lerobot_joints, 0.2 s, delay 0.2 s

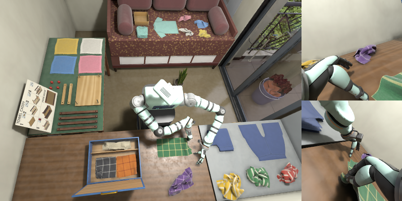R joints 92 -13 -79 80 71 -121 142, 368 245 49, 10 1 -99, 99 14 10, 0, tips 11 36 104, 18 38 104, 3 44 106. L joints 39 81 -53 103 142 2 -28, 551 290 24, 23 -60 -77, -96 0 -29, 81, tips 14 8 104, 18 -85 105, 3 -85 105. Torso joints 164. Base. Camera 714 -291 1580, -44 13 -89, 10 99 9
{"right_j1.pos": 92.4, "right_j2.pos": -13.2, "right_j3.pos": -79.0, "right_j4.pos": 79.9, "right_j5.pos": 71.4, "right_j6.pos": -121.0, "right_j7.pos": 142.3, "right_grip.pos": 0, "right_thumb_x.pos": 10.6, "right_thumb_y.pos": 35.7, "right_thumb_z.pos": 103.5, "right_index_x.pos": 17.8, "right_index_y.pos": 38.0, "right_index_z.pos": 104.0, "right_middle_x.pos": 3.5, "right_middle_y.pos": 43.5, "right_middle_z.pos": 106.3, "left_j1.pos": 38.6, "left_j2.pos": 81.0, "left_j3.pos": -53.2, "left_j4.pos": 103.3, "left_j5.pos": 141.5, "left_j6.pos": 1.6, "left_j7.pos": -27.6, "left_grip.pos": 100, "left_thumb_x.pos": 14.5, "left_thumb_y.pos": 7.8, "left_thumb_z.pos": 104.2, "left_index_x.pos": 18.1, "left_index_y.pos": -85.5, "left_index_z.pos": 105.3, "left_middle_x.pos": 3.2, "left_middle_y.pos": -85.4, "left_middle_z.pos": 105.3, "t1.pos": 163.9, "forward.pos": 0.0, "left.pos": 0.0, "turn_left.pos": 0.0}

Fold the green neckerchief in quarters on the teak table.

{"right_j1.pos": 92.4, "right_j2.pos": -12.6, "right_j3.pos": -78.9, "right_j4.pos": 80.7, "right_j5.pos": 70.8, "right_j6.pos": -120.5, "right_j7.pos": 142.6, "right_grip.pos": 0, "right_thumb_x.pos": 14.4, "right_thumb_y.pos": 49.7, "right_thumb_z.pos": 97.3, "right_index_x.pos": 16.6, "right_index_y.pos": 31.7, "right_index_z.pos": 100.3, "right_middle_x.pos": 4.3, "right_middle_y.pos": 37.2, "right_middle_z.pos": 102.3, "left_j1.pos": 37.6, "left_j2.pos": 80.4, "left_j3.pos": -51.9, "left_j4.pos": 103.0, "left_j5.pos": 140.9, "left_j6.pos": 1.5, "left_j7.pos": -28.0, "left_grip.pos": 80, "left_thumb_x.pos": 4.3, "left_thumb_y.pos": 1.8, "left_thumb_z.pos": 104.2, "left_index_x.pos": 18.1, "left_index_y.pos": -85.4, "left_index_z.pos": 105.4, "left_middle_x.pos": 3.2, "left_middle_y.pos": -85.9, "left_middle_z.pos": 105.2, "t1.pos": 163.7, "forward.pos": 0.0, "left.pos": 0.1, "turn_left.pos": 0.0}
